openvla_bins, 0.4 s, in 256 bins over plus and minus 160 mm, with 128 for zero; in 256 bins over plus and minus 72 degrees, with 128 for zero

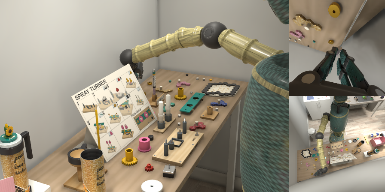R -30 -125 2256, 22 28 94, -96 -9 25, 12. Base. Camera 926, -3 -91 -41

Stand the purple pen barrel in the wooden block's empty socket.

138 67 92 129 130 137 1 128 128 128
